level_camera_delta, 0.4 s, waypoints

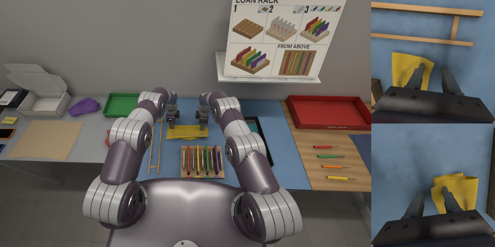R 103 859 538, -1 100 -7, -8 -7 -99, 47. L -82 858 548, -1 100 -6, 8 6 99, 44. Base. Head 5 57. Camera 1678, 0 84 54, 100 0 0

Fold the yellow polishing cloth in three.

R500502500 L500502499 B500500500 E501500
